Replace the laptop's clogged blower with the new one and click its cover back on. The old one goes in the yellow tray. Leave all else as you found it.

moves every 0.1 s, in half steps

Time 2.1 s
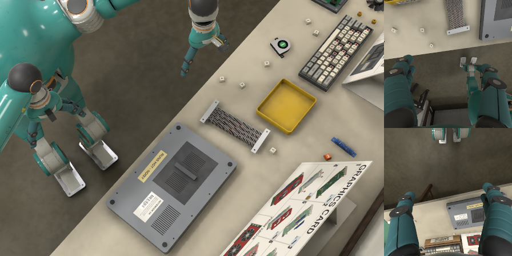C564 R395780385500600501576500565126t500425646i512574647m488574647e351755337 L493784442500600501424500435126t500575645i512426647m488426647e478758506

hold
B503503500
B511509500
B521517500
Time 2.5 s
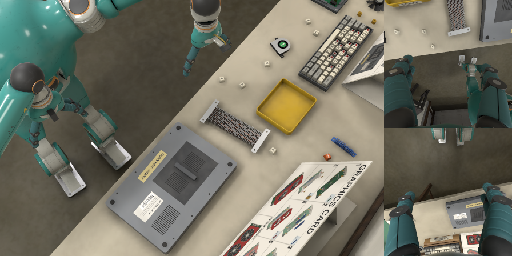C564 R398779385500600500576499565126t500425646i512574647m488574647e353755337 L496783441500600501424501435126t500575645i512426647m488426647e480758506

B530524500
B535529500
B536530501
B533528501
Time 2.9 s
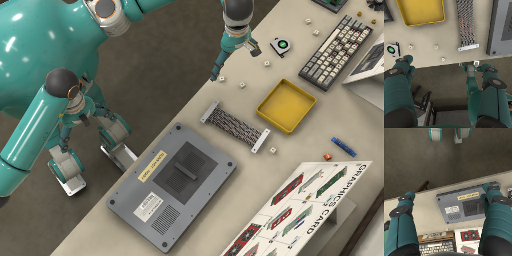C564 R419780381500600501576500565126t500425646i512574647m488574647e371755334 L516784438500600501424500435126t500575645i512426647m488426647e498758503

B528523500
B519515500
B509507500
hold
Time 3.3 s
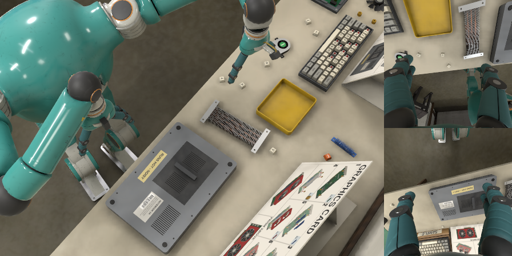C564 R428780380500600501576500565126t500425646i512574647m488574647e383755332 L526784436499600501424500435126t500575645i512426647m488426647e510758501

hold
hold
hold
hold
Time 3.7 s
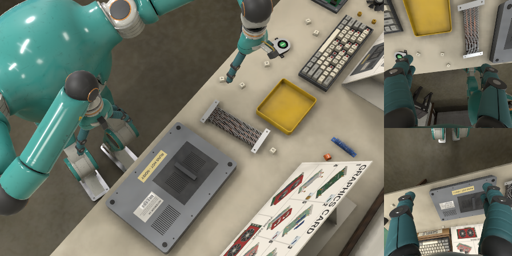C564 R427780380500600501576500565126t500425646i512574647m488574647e382755332 L525784436500600501424500435126t500575645i512426647m488426647e509758501

hold
hold
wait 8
R520512497500498500500t500502500i500498500m500498500e502498501
R543526492500496500500t500511500i500489500m500489500e504490505
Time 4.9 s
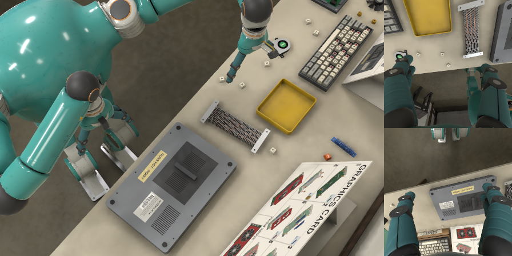C564 R429781380500600501575500566126t500426646i512573647m488573647e383755332 L525784436500600501424500435126t500575645i512426647m488426647e509758501

R563536489500494500500t500512500i500488500m500488500e509482512
R572542486500492500500t500510499i500489499m500489499e514474518
R581548485498490499500t500507499i500490499m500490499e522478521
R586552484500490497500t500506500i500489500m500489500e538500523
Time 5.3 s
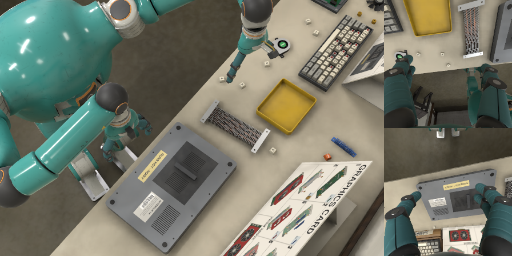C564 R444790377499600500571500570102t500439645i512558647m488558647e386750336 L525783436500600501424500435126t500575645i512426647m488426647e509758501

R592554483500490497500t500506500i500488500m500488500e551522525
R592556483498490499500t500506500i500487498m500487498e554534528
R591554485498490499500t500508500i500488494m500488494e557532534
R588554485500492497500t500508500i500487488m500487488
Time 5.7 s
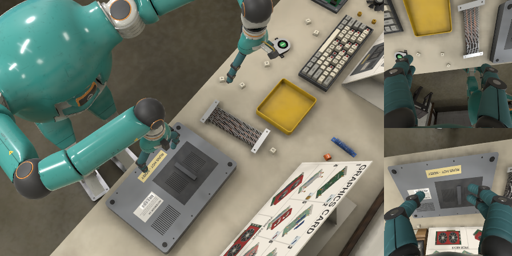C564 R464801373499600500566501575079t500446646i512543644m488543644e398756342 L525784436500600501424500435126t500575645i512426647m488426647e509758501

R580552487500492497500t500509499i500488486m500488486
R566550489498492499500t500509496i500489490m500489490
R545546493498494499500t500509492i500490495m500490495
R525542496500496497500t500510489i500490499m500490499
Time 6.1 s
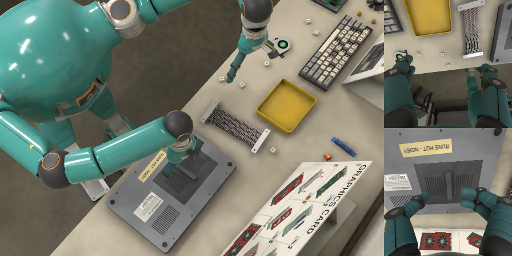C564 R478812371499600500562501578053t500458642i512528631m488528631e408763350 L525784436500600501424500435126t500575645i512426647m488426647e509758501

R511524498t500512488i500494500m500494500
R503508500t500510492i500495500m500495500
Rt500508496
Rt500506499
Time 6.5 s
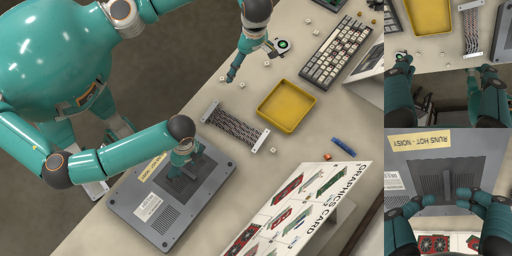C564 R479816371500600500561500579033t500471630i512521631m488521631e408765350 L525784436500600501424500435126t500575645i512426647m488426647e509758501

Rt500505500
Rt500505499
Rt500505498i500498499m500498499
Rt500501499i500499499m500499499
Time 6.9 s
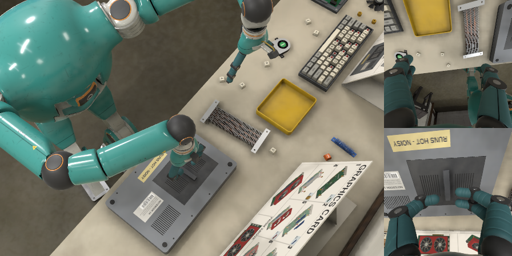C564 R479816371500600500561500579026t500477629i512520631m488520631e408765350 L525784436500600501424500435126t500575645i512426647m488426647e509758501

R500502500t500501500i500501500m500501500
R498510499
R497522500
R497528500
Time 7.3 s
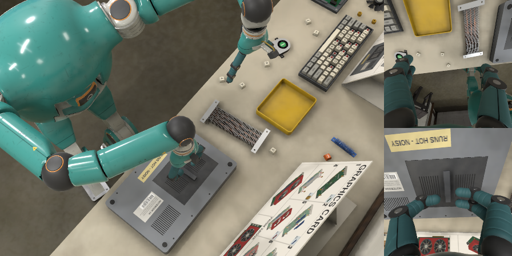C564 R479818371500600500561500579025t500478629i512521631m488521631e408766349 L525784436500600501424500435126t500575645i512426647m488426647e509758501

R498532499
R500532500
R500528500e503508500
R500524500
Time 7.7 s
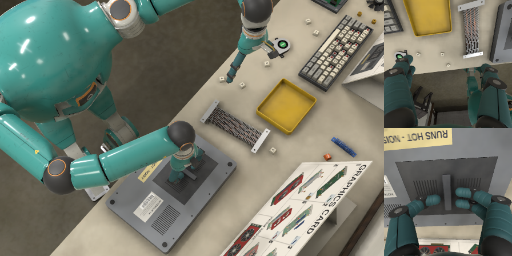C564 R478825371500600500561500579026t500478629i512521631m488521631e408769348 L525784436500600501424500435126t500575645i512426647m488426647e509758501

R500518500
hold
R500504500
Ri500500501
Rm500500501
Rt500504501i500496501m500496501
Rt500505500m500495500
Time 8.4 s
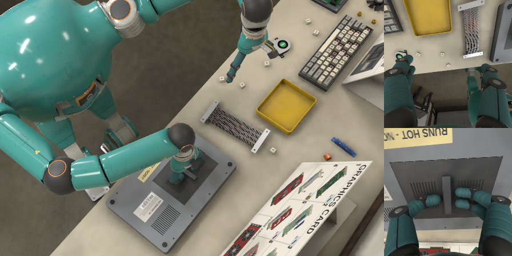C564 R479826371501600500561500579024t500479629i512520630m488520631e408770348 L525784436500600501424500435126t500575645i512426647m488426647e509758501

Ri500495500m500495500
Rt500503500i500495500m500495500
Rt500503500i500495500m500495500
Ri500496500m500495500
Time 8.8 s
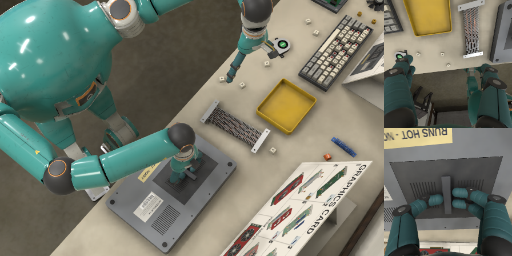C564 R479827371500600500561500579014t500483629i512515630m488514630e408770348 L525784436500600501424500435126t500575645i512426647m488426647e509758501

Rt500503500i500496500m500495500
Rt500498500i500496500m500501500
Rt500503498i500498499m500497498
Rt500511493i500492495m500491495
R498504499t500519488i500487492m500485491
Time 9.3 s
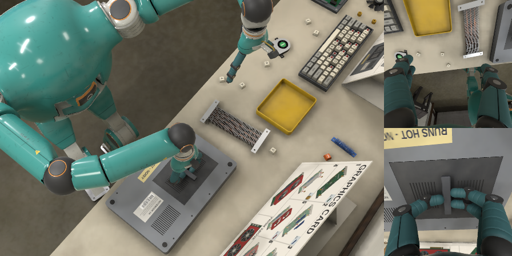C564 R479827371500600500561500579009t500485628i512512629m488511629e408770348 L525784436500600501424500435126t500575645i512426647m488426647e509758501

Rt500519487i500485491m500484490
Rt500519488i500484492m500483491
R500498500i500484491
R500494500t500519487
R500492500m500483490
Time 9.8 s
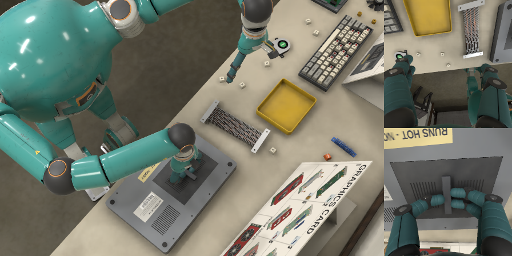C564 R479827371500600500561500579008t500486629i512512630m488511630e408770348 L525784436500600501424500435126t500575645i512426647m488426647e509758501

R500488500
R500484500
R500486500
R500494500
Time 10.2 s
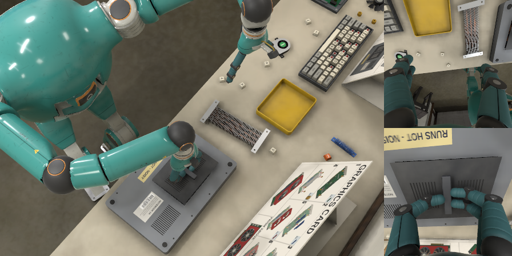C564 R479824371500600500561500579008t500486629i512512630m488512630e408769348 L525784436500600501424500435126t500575645i512426647m488426647e509758501

R500498500
hold
hold
R500482500
R497464498
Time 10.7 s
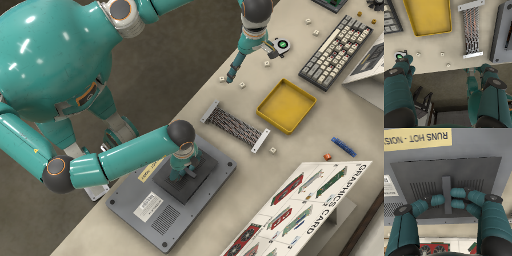C564 R479821371500600500561500579008t500486629i512512630m488512630e408768348 L525784436500600501424500435126t500575645i512426647m488426647e509758501

R490450487
R477446473499500502500
R457460454e462478464
R438478432502500501500e437486444
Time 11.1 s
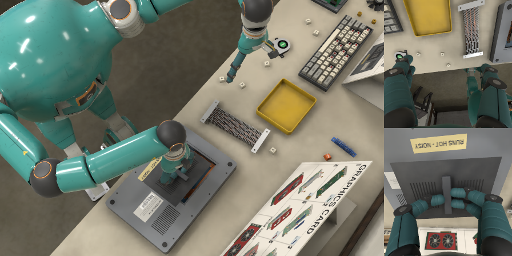C564 R472812363500600500561500579008t500486629i512512630m488512630e403763344 L525784436500600501424500435126t500575645i512426647m488426647e509758501

R429492421e426494438
R431500419
R437500426
R443500436
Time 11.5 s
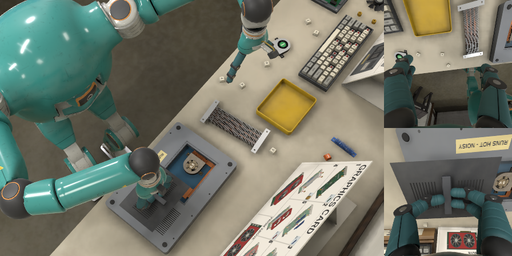C564 R457811346500600500561500579008t500486629i512512630m488512630e387763332 L525784436500600501424500435126t500575645i512426647m488426647e509758501

R454500448
R465500459
R481500479
hold
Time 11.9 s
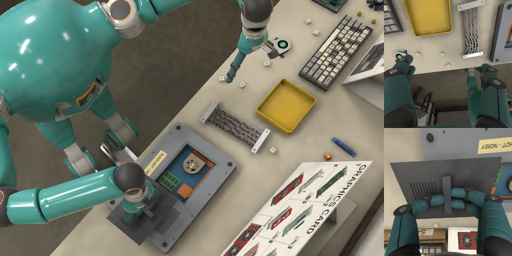C564 R450811339500600500561500579008t500486629i512512630m488512630e378764327 L525784436500600501424500435126t500575645i512426647m488426647e509758501

hold
hold
hold
L487508483500510500500t500496500i500504500m500504500
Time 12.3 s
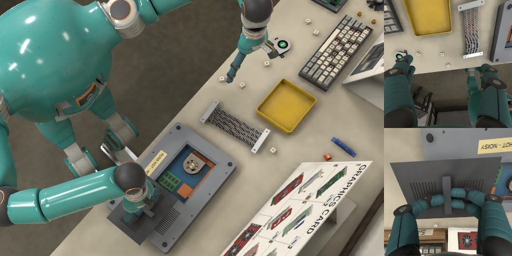C564 R451811339500600500561500579008t500486629i512512630m488512630e378764327 L525784436500600501424500435126t500575645i512426647m488426647e509758501

L475516464500522500500t500488500i500512500m500512500
L464522448500532500500t500488500i500512500m500512500
L456524438500540500500t500490500i500511500m500511500
L451528429500544500500t500493500i500511500m500511500e513506445
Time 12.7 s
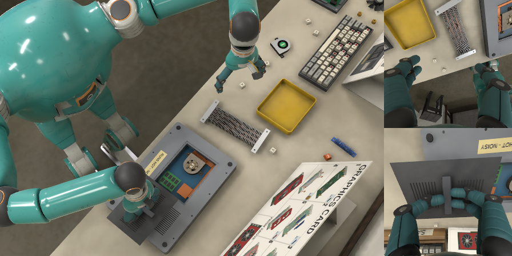C564 R451811339500600500561500579008t500486629i512512630m488512630e379764327 L516789424500600501409500458104t500561646i512440647m488440647e512760493

L447532424498548499500t500494500i500511500m500511500e511502438
L445532422498548499500t500495500i500511500m500511500e509506437
L445534422500548500500t500494500i500511500m500511500e505502432
L445534422500550500500t500493500i500511500m500511500e502502430
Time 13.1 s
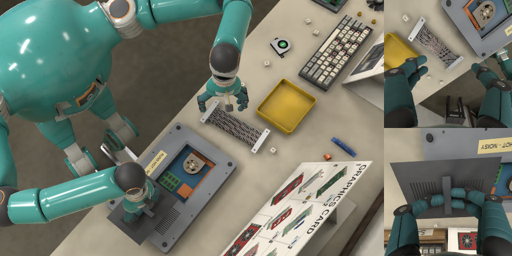C564 R451811339500600500561500579008t500486629i512512630m488512630e379764327 L504796407501600501400501493084t500554646i512454647m488454647e514761479

Rt500518487m500482489 L445532422497550500500t500492500i500510500m500510500e499506427
L445532422497548500500t500491500i500505500m500505500e497516423
L447532424500548500500t500491500i500504500m500504500
L447534424500548500500t500491500i500502500m500502500
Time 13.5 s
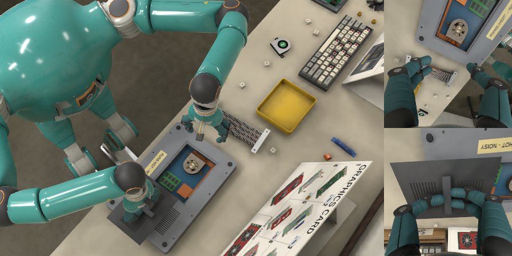C564 R451811339500600500561500579008t500486629i512512630m488511630e379763327 L492803390501600501405501530066t500544646i512461647m488461647e513764461

L447538426498546499500t500499499i500505499m500505499
L455540437498542499500t500487498i500513498m500513498
L464542451500538500500t500497500i500502500m500502500
L478544469499528502500t500499500i500496500m500496500
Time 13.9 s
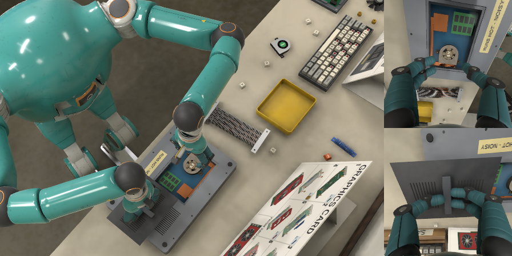C564 R451811339500600500561500579008t500486629i512512630m488511630e379763327 L483812377501600500418501558051t500536645i512468646m488468646e509769446

L491540486497516500500i500493501m500493501
L498524496
hold
L500500500500500500500
hold
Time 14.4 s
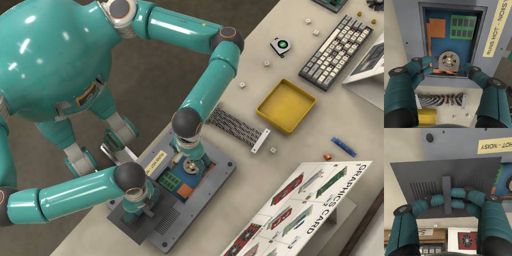C564 R451811339500600500561500579008t500486629i512512630m488511630e379763327 L483816376501600499421501562060t500539645i512462647m488462647e509772445

hold
L501514506500502500500
L503528510
L502536507500502500500e506512512
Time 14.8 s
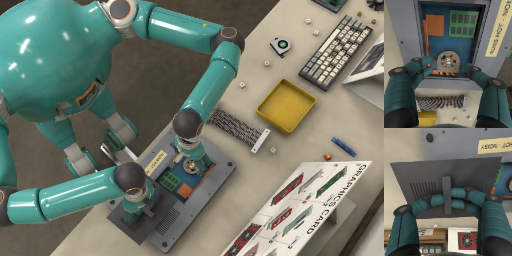C564 R451811339500600500561500579008t500486629i512512630m488511630e378763327 L483820377501600499422501562060t500539645i512462647m488462647e510774446

L500538503e504510508
L500532503
L502524501
L500514500
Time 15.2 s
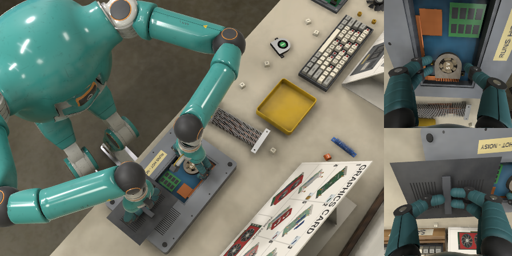C564 R451811339500600500561500579008t500486629i512512630m488511630e378764327 L483827378501600499422501563060t500539645i512462647m488462647e510776447

hold
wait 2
Lt500495500i500505500m500505500
hold
Lt500495500i500505500m500505500
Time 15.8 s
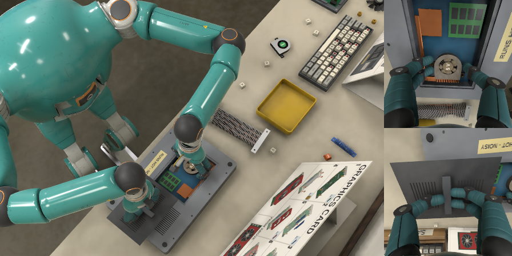C564 R451811339500600500561500579008t500486629i512512630m488511630e379764327 L483827377501600499422501563054t500536645i512465647m488465647e510776447

Lt500495500i500505500m500505500
Ri500483489m500482488 Lt500500501i500505500m500501500
Lt500501500i500505500
Lt500499500i500501500
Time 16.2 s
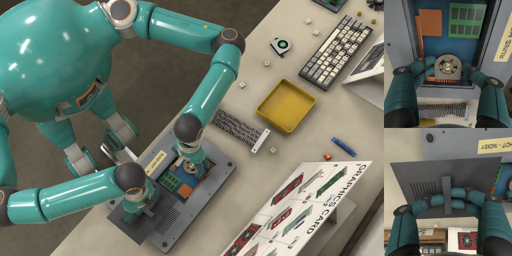C564 R451811339500600500561500579008t500486629i512512630m488511630e379764327 L483827377501600499422501563050t500536646i512470647m488466647e510776447

Lt500490498i500505499m500506499
Lt500482496i500510498m500512498
Lt500478494i500515496m500517496
hold
Li500516496m500518496
Lt500480494
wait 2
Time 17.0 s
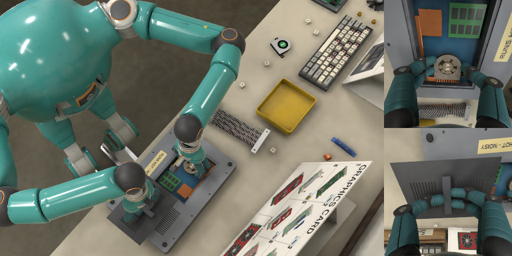C564 R451811339500600500561500579008t500486629i512512630m488511630e379764327 L483827377501600499422501563046t500532645i512471647m488467647e510776447

L500486500
L502470501
L505452504500494500500
L511442508500484500500
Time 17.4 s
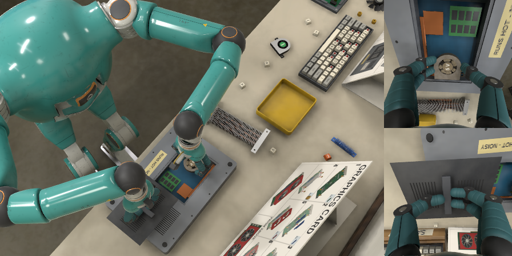C564 R451811339500600500561500579008t500486629i512512630m488511630e379764327 L484821378501600499421501561046t500532645i512471647m488467647e510774447

L532438521500472500500
L555444536502462501500
L576462549502456501500
L584478555500454500500
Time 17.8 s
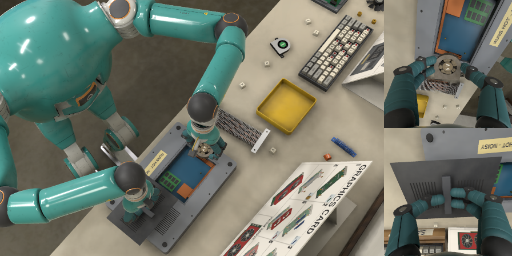C564 R451811339500600500561500579008t500486629i512512630m488511630e378764327 L495810385501600500408501539046t500532645i512471647m488467647e512768456

L587492557500454500500e514490572
L589496558500454500500e509488572
L589500558500454500500
L588500560501454498500
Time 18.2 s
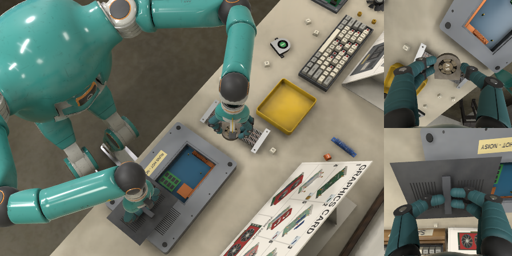C564 R451812339500600500561500579008t500486629i512512630m488511630e378764327 L514808398500600500400500504046t500532645i512471647m488467647e515767471

L587500557501454498500
L587500557502454501500
L589500558500454500500
L589502558501454498500
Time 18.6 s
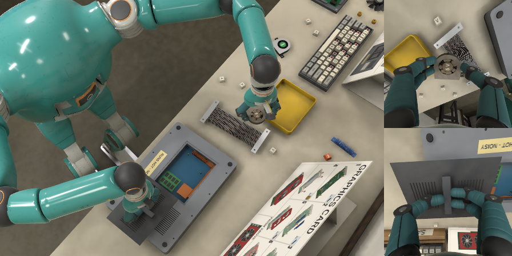C564 R451811339500600500561500579008t500486629i512512630m488511630e378764327 L533808410500600500405500469046t500532645i512471647m488467647e515766481

L587506557501454498500e496494529
L586512556500454500500
L578518550500458500500
L562526541501464498500
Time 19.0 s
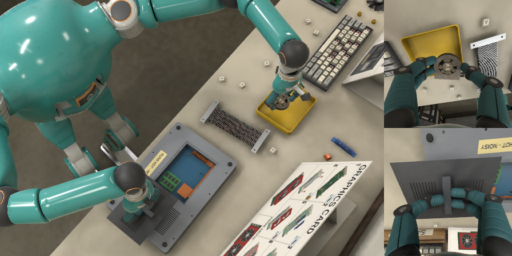C564 R451811339500600500561500579008t500486629i512512630m488511630e379764327 L551811422500600501421500439046t500532645i512471647m488467647e514766485

L538534526501474498500
L519536511500484497500
L508524503500492497500
L502508501500498500500
